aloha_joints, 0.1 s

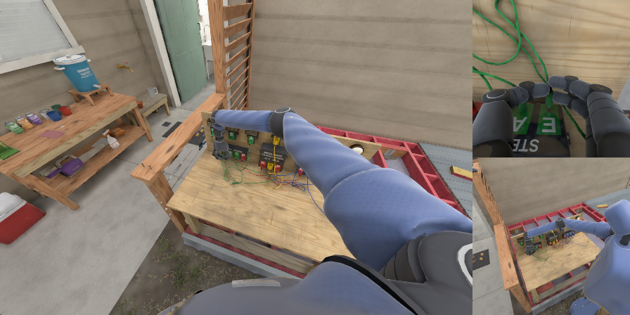R joints 76 12 -102 51 -69 -4 72, 960 -91 63, 5 -2 -100, 53 85 1, 0, tips 0 -14 159, 15 4 161, -15 13 161. Torso joints 924. Camera 139 -22 920, 68 -15 -72, -21 -98 0
[1.331, 0.212, -1.773, 0.882, -1.197, -0.075, 1.250, 0.00, 0.000, -0.014, 0.159, 0.015, 0.004, 0.161, -0.015, 0.013, 0.161, 0.924]

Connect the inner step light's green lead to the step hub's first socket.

[1.332, 0.207, -1.774, 0.864, -1.196, -0.068, 1.239, 0.00, 0.000, -0.008, 0.156, 0.015, -0.001, 0.158, -0.015, 0.005, 0.158, 0.924]
